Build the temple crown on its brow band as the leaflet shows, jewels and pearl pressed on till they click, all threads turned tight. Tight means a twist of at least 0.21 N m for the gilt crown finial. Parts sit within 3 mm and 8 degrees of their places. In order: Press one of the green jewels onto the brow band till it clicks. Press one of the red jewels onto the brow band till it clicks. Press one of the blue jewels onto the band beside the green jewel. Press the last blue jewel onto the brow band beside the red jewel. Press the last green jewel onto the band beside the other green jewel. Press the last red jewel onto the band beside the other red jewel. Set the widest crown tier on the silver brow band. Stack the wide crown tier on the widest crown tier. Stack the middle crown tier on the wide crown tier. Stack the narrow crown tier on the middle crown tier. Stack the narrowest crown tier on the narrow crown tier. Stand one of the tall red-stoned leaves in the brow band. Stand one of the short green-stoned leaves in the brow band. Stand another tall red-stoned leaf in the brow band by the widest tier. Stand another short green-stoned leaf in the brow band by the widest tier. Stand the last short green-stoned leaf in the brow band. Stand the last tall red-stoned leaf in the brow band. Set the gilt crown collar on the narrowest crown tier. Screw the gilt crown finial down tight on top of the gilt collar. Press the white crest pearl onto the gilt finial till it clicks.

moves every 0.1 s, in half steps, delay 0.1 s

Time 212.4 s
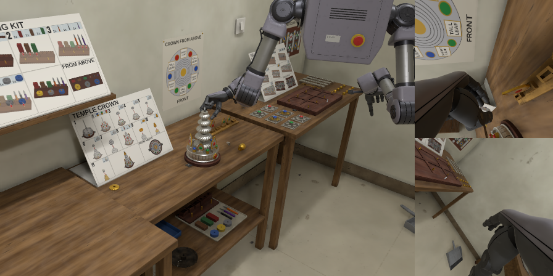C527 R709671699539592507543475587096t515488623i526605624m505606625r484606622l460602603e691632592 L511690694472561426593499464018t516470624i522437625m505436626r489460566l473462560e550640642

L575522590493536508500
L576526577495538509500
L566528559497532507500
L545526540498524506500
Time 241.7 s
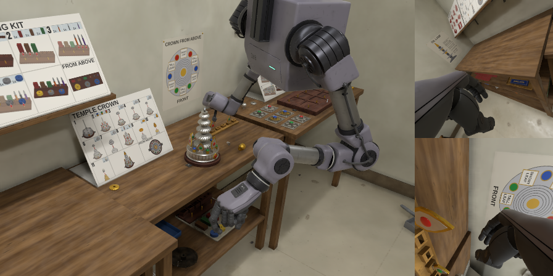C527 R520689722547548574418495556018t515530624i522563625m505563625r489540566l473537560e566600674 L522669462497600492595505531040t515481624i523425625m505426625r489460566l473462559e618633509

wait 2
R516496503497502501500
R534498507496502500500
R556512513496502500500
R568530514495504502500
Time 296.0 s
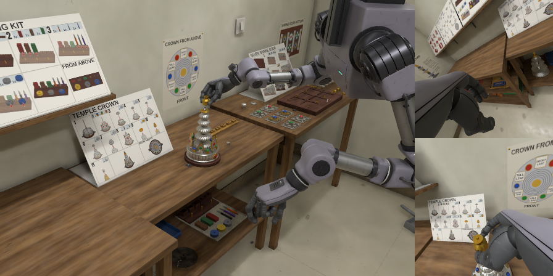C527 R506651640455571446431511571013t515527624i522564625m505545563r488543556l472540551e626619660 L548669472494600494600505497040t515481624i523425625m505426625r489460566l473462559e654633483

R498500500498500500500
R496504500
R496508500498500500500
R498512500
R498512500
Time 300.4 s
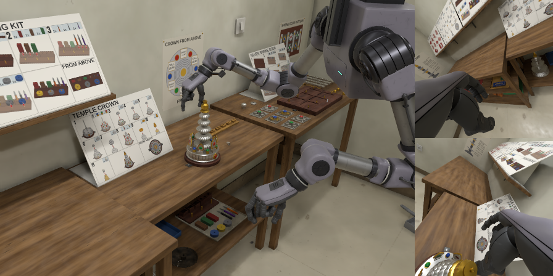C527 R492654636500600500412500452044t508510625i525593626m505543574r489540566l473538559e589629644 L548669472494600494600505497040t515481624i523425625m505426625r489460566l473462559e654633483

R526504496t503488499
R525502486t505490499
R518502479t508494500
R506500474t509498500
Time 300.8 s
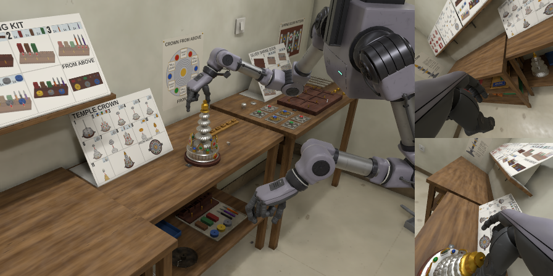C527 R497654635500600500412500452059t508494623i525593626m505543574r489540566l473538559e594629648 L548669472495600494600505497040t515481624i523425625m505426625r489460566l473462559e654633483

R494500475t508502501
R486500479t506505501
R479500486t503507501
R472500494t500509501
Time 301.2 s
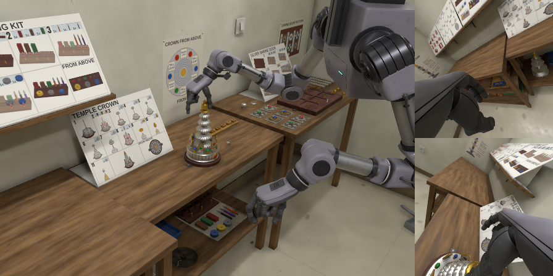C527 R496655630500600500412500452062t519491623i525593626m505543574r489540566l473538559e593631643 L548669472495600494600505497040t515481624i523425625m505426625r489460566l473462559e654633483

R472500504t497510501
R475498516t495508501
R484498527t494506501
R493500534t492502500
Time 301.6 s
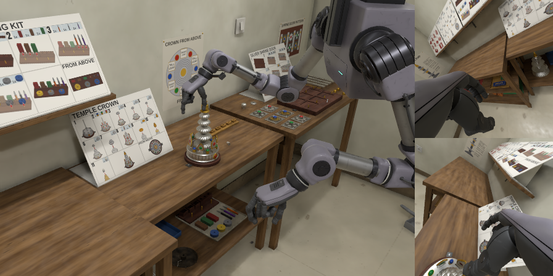C527 R491655630500600500412500453050t525504625i525593626m505543574r489540566l473538559e588632639 L548669472494600493600505497040t515481624i523425625m505426625r489460566l473462559e654633483

R505502533t490496500
R516502529t488491499
R526504520t489485498
R531506513t494482498
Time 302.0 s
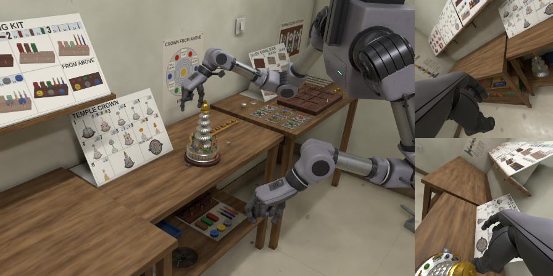C527 R491654635500600500412500452040t512513625i525593626m505543574r489540566l473538559e589629644 L548669472494600494600505497040t515481624i523425625m505426625r489460566l473462559e654633483

Rt500482498
R510502499t503487498
Rt505493499
Rt505499500
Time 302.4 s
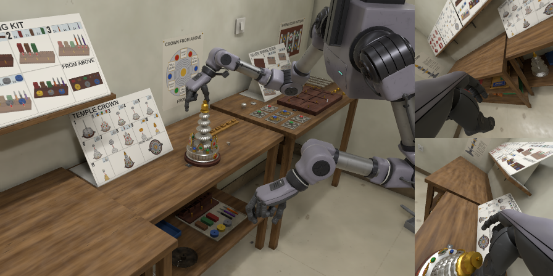C527 R495655636500600500412500452060t509493623i525593626m505543574r489540566l473538559e593628648 L548669472494600494600505497040t515481624i523425625m505426625r489460566l473462559e654633483

R502502500t504505502
R508502495t503507502
R513500487t503507502
R512500479t504507501
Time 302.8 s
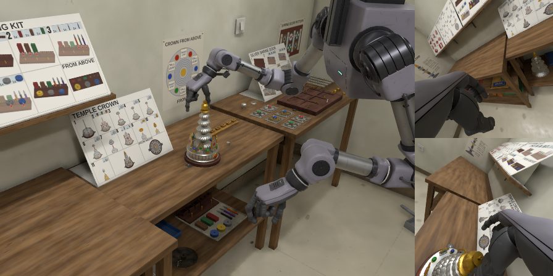C527 R496655636500600500412500452059t512495624i525593626m505543574r489540566l473538559e594628648 L548669472494600494600505497040t515481624i523425625m505426625r489460566l473462559e654633483

R504500472t504507501
R494500471t505509501
R484500475t504510502
R475500482t502511502
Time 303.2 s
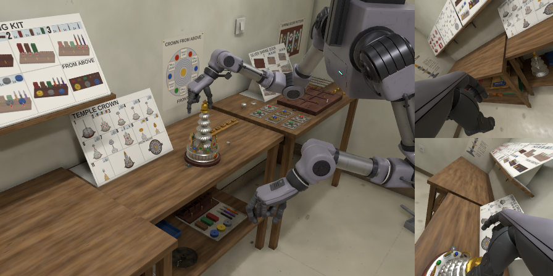C527 R498655632501600500412501452060t516494624i525593626m505543574r489540566l473538559e594630645 L548669472495600494600505497040t515481624i523425625m505426625r489460566l473462559e654633483

R470498493t499512501
R471500506t496511501
R475498516t494508500
R484500525t492502500
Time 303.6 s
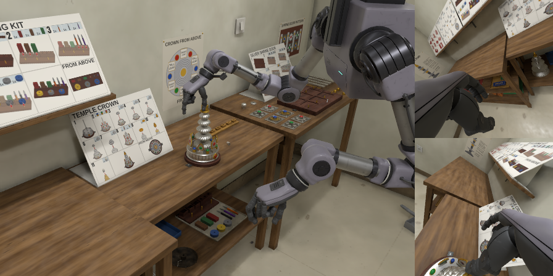C527 R492655629500600500412500453047t522507625i525593626m505543574r489540566l473538559e589632639 L548669472494600493600505497040t515481624i523425625m505426625r489460566l473462559e654633483

R493500530t491497500
R506502527t493493500
R516502523t494489499
R525502516t497486499
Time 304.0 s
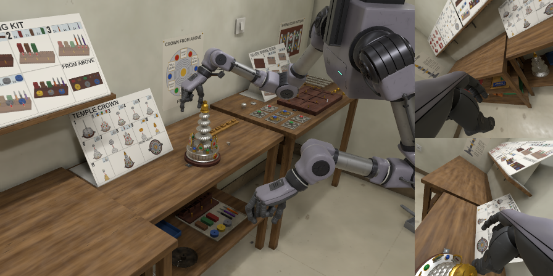C527 R491655634500600500412500452041t512512625i525593626m505543574r489540566l473538559e588630643 L548669472494600494600505497040t515481624i523425625m505426625r489460566l473462559e654633483

R529504509t500484498
R529504494t504485498
R523502484t506489498
R514500477t507494499
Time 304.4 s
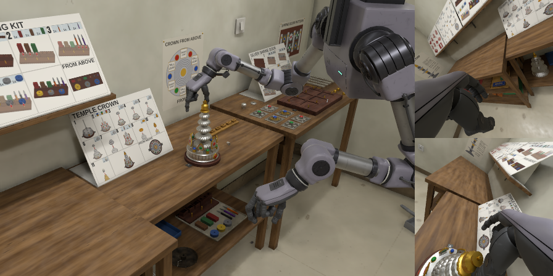C527 R496655636500600500412500452058t509496623i525593626m505543574r489540566l473538559e593628648 L548669472495600494600505497040t515481624i523425625m505426625r489460566l473462559e654633483

R506500474t506499500
R494500475t505502501
R486500479t504504501
R477500486t502506501
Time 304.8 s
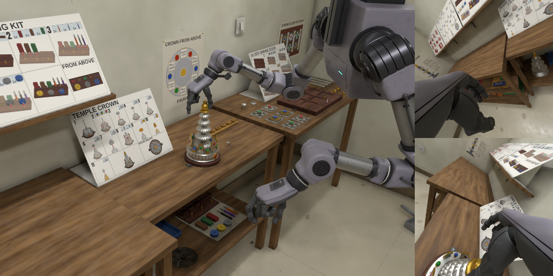C527 R497655631500600500412500452062t517491623i525593626m505543574r489540566l473538559e594631644 L548669472495600494600505497040t515481624i523425625m505426625r489460566l473462559e654633483

R472500494t500508501
R473498506t496508501
R475498516t495507501
R484500527t493505501
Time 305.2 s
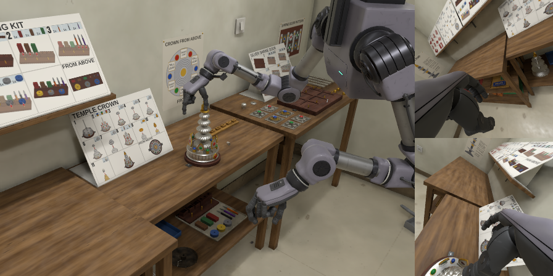C527 R492655629501600499412500453055t524499624i525593626m505543574r489540566l473538559e589632639 L548669472495600493600505497040t515481624i523425625m505426625r489460566l473462559e654633483

R491500533t488502500
R505502533t486497500
R516504529t487491499
R526504520t492487499
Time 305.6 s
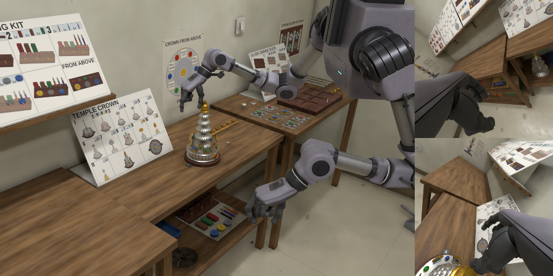C527 R491655634500600500412500453041t514512625i525593626m505543574r489540566l473538559e588630642 L548669472494600494600505497040t515481624i523425625m505426625r489460566l473462559e654633483

R529504509t497485498
R529504494t502487498
R523502486t505490499
R516502479t507494500
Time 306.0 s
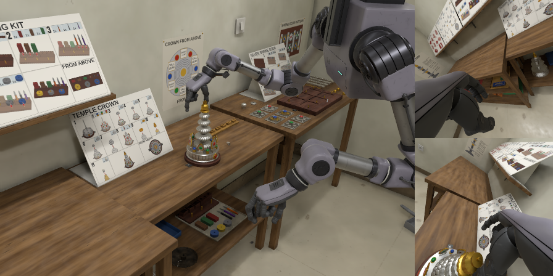C527 R496655635500600500412500452057t507496623i525593626m505543574r489540566l473538559e593629647 L548669472495600494600505497040t515481624i523425625m505426625r489460566l473462559e654633483

R508500477t507499501
R501500484t506502501
R499500494t506505501
Rt504506501
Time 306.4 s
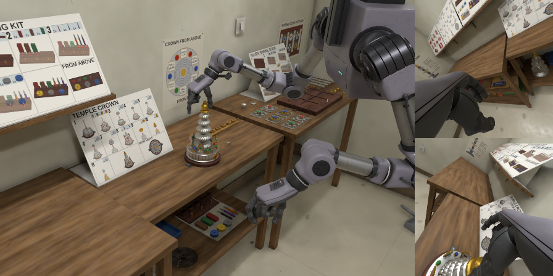C527 R497655632500600500412500452062t514492623i525593626m505543574r489540566l473538559e595630645 L548669472495600494600505497040t515481624i523425625m505426625r489460566l473462559e654633483

Rt502507501
Rt501507501
R498500498t500508501
R495500494t500509501
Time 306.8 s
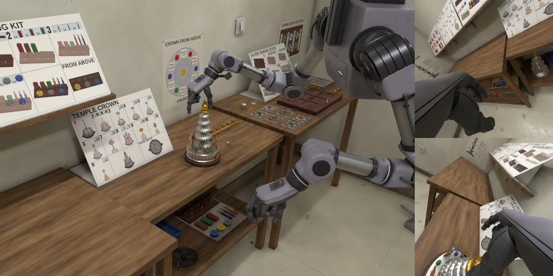C527 R498655632500600500412500452059t517495624i525593626m505543574r489540566l473538559e595630645 L548669472495600494600505497040t515481624i523425625m505426625r489460566l473462559e654633483

R491500491t499509501
R489500489t499510501
R487498489t497510501
R487498493t496511501
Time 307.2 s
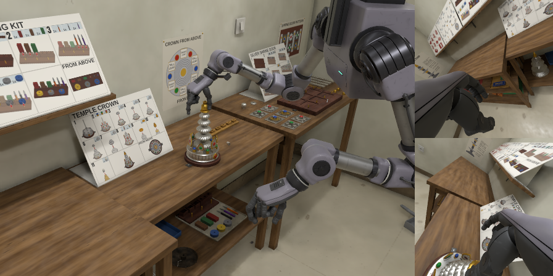C527 R497655630501600500412501453057t519496624i525593626m505543574r489540566l473538559e594631643 L548669472495600494600505497040t515481624i523425625m505426625r489460566l473462559e654633483

R484498499
R484500503t494509501
R484500503
R486500505t492503500
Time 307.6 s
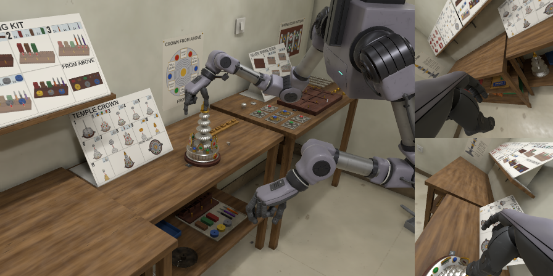C527 R494655629501600500412500453050t520504625i525593626m505543574r489540566l473538559e591632640 L548669472495600493600505497040t515481624i523425625m505426625r489460566l473462559e654633483

R487500509t491501500
R489500513t491498499
R491500513t492494499
R491500513t494491499
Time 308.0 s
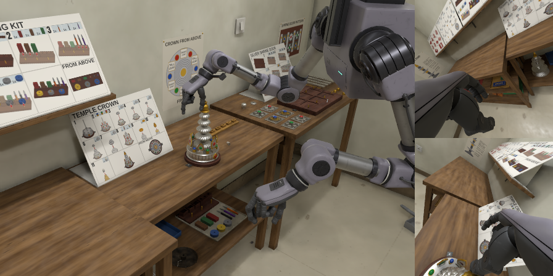C527 R492655630500600500412500453044t514510625i525593626m505543574r489540566l473538559e589632639 L548669472494600494600505497040t515481624i523425625m505426625r489460566l473462559e654633483

R495502516t495489499
R499502516t497488498
R503502516t499487498
R505502516t500486498
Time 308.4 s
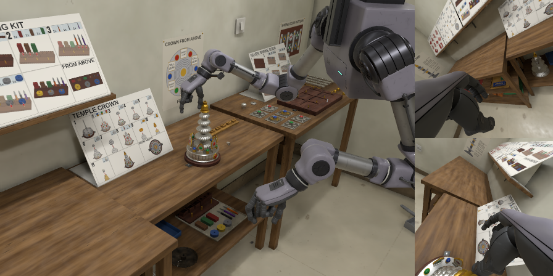C527 R490655632500600500412500453046t510507625i525593626m505543574r489540566l473538559e587631640 L548669472494600494600505497040t515481624i523425625m505426625r489460566l473462559e654633483

R507502517t501485498
R511504515t503484497
R513504511t504484497
R515504509t505483497
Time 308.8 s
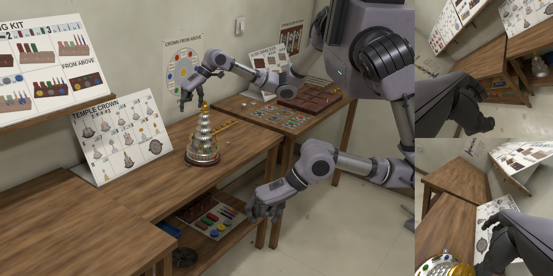C527 R490655634500600500412500452049t510504624i525593626m505543574r489540566l473538559e588630643 L548669472494600494600505497040t515481624i523425625m505426625r489460566l473462559e654633483

R517504509t507484498
R518504506t508486498
R518504502t509487498
R516504499t509495498
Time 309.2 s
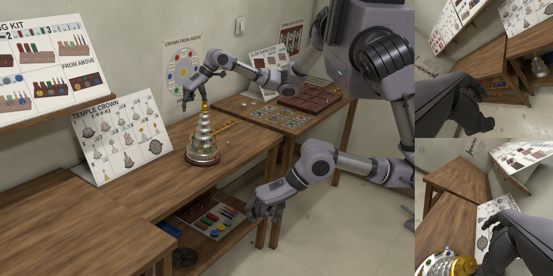C527 R493655636500600500412500452062t512492623i525593626m505543574r489540566l473538559e590629646 L548669472494600494600505497040t515481624i523425625m505426625r489460566l473462559e654633483

R514502499t506502500
R510500499t503504500
R508500495t501504501
R509500493t499503501
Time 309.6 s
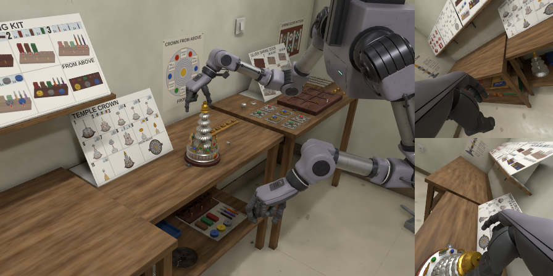C527 R495655636500600500412500452063t519491622i525593626m505543574r489540566l473538559e593628648 L548669472495600494600505497040t515481624i523425625m505426625r489460566l473462559e654633483

R509500491t498503501
R507500491t498503500
R505500488t498503500
R501500488t499504500
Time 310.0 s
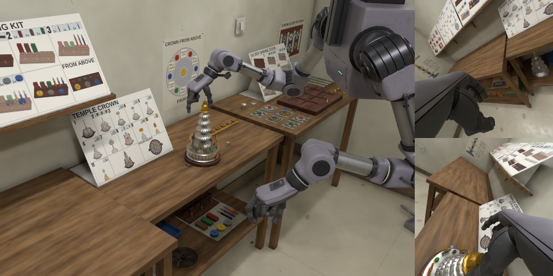C527 R497655634500600500412500452060t516493622i525593626m505543574r489540566l473538559e595629647 L548669472495600494600505497040t515481624i523425625m505426625r489460566l473462559e654633483

R501500488t499504501
R499498488t500504501
R495500488t501505501
R491500487
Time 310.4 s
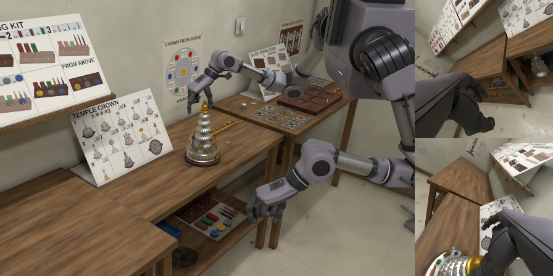C527 R498655632500600500412500452060t513494623i525593626m505543574r489540566l473538559e595630646 L548669472495600494600505497040t515481624i523425625m505426625r489460566l473462559e654633483

R489500485t502506501
R487500485t502508501
R485498489t501508501
R482496494t499508501
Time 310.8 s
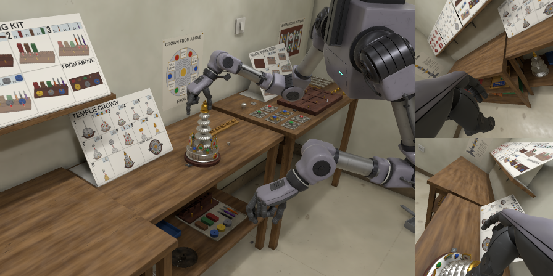C527 R497656630501600500412501452059t518494623i525593626m505543574r489540566l473538559e594632642 L548669472495600494600505497040t515481624i523425625m505426625r489460566l473462559e654633483

R480496498t497507501
R482498500t495507500
R482498502t493508500
R481496506t492510501
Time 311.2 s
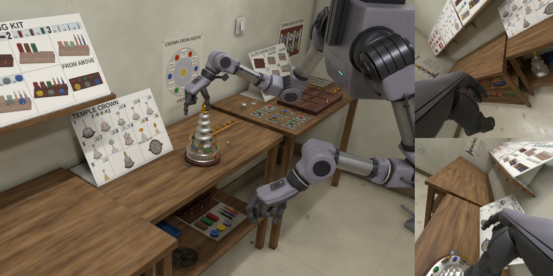C527 R495656629501600500412501453058t521496624i525593626m505543574r489540566l473538559e591632640 L548669472495600494600505497040t515481624i523425625m505426625r489460566l473462559e654633483

R481496510t490508500
R487498515t488506500
R489500515t488500500
R495500516t491495500
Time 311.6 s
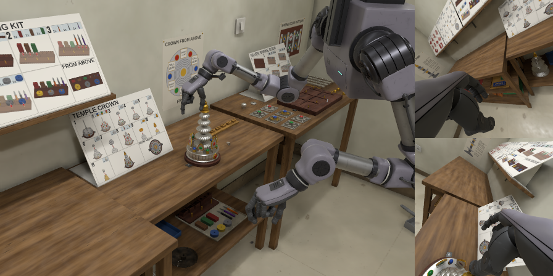C527 R491655630500600500412500453044t515509624i525593626m505543574r489540566l473538559e588632639 L548669472494600494600505497040t515481624i523425625m505426625r489460566l473462559e654633483

R499500516t495493499
R501502516t499491499
R501502514t501490499
R503502514t503489499
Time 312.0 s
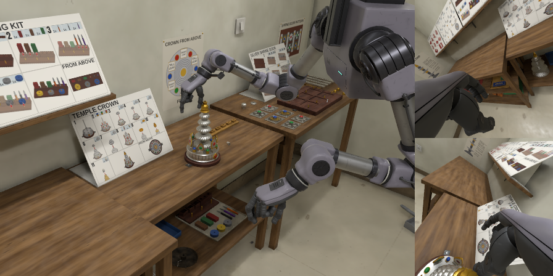C527 R490655633500600500412500452046t509507624i525593626m505543574r489540566l473538559e588631641 L548669472494600494600505497040t515481624i523425625m505426625r489460566l473462559e654633483

R507502513t504488499
R511504513t504488499
R513504511t504486498
R517504511t505484498
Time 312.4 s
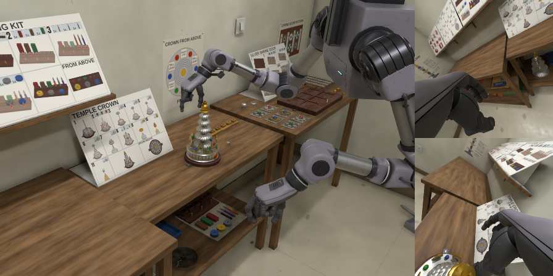C527 R490655634500600500412499452046t511507625i525593626m505543574r489540566l473538559e588630643 L548669472494600494600505497040t515481624i523425625m505426625r489460566l473462559e654633483

R517504507t506485498
R520506504t507484498
R500502498t508486498
Rt509484498
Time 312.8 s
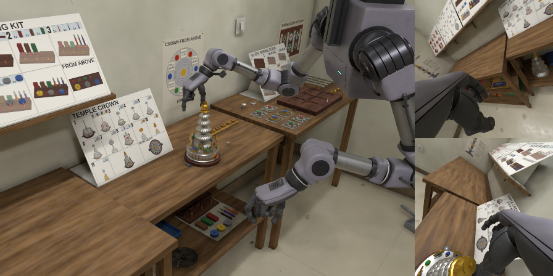C527 R492655636499600500412500452049t511504624i525593626m505543574r489540566l473538559e590629646 L548669472494600494600505497040t515481624i523425625m505426625r489460566l473462559e654633483

Rt509486497
R506504499t509491498
Rt510492498
Rt510493498
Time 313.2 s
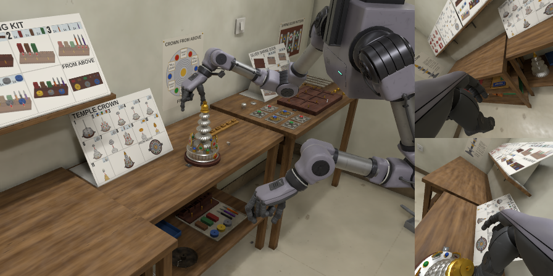C527 R491655636499600500413500451056t513498623i525593626m505543574r489540566l473538559e589629645 L548669472494600494600505497040t515481624i523425625m505426625r489460566l473462559e654633483

R506504504t504502500i500497500
R502504518t502507501i499493500
R510504527t501510501i499490500
R524502526t500512501i499489500
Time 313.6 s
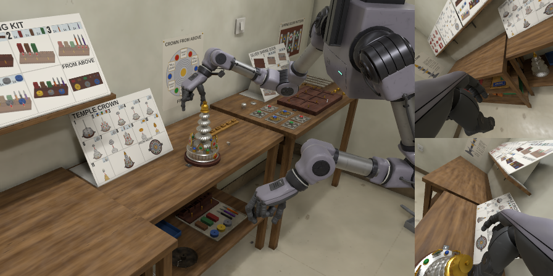C527 R491655638500600500412500452049t516502624i524589626m505543574r489540566l473538559e589628646 L548669472495600494600505497040t515481624i523425625m505426625r489460566l473462559e654633483

R537500517t499511500i499489500
R544500506t500511500i499489500
R543500496t500509500i500495500
R537500487t500497500i500499500
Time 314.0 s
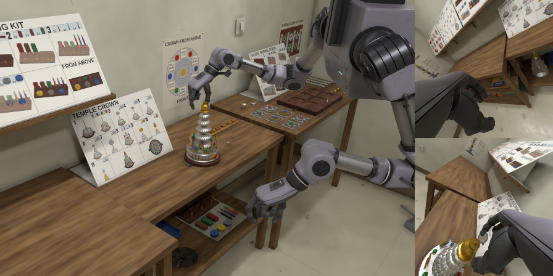C527 R499655641500600500412500452028t515516624i523575626m505543574r489540566l473538559e597624654 L548669472495600494600505497040t515481624i523425625m505426625r489460566l473462559e654633483

R527500486t500503500i499493499
R514500495t500498500i500499500
R506500502t500504500i500499500
Rt500506499i500496499
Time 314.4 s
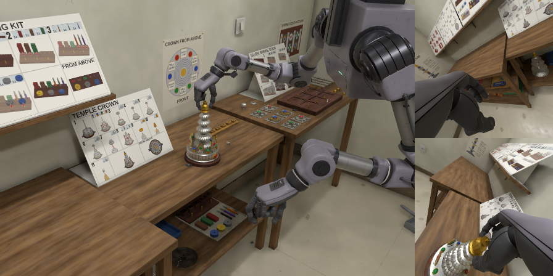C527 R504655639500600500412500452025t515517624i523571625m505543574r489540566l473538559e603622658 L548669472495600494600505497040t515481624i523425625m505426625r489460566l473462559e654633483

R500500502t501515498i499486497m500500497r500500497l500500498
Rt500501500i500501500m500500501r500500501l500500501
Rm500500501r500500501l500500501
Rt499494501i500507501
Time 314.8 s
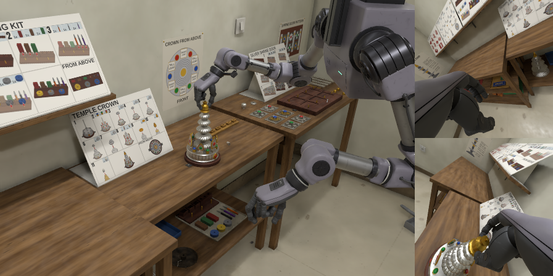C527 R504655639500600500412500452017t515524624i522569625m505543573r489540565l473538559e604622659 L548669472494600494600505497040t515481624i523425625m505426625r489460566l473462559e654633483

Ri500503501
Rt500503500i500497500
R500502498t500506500i499495500
Ri499494500
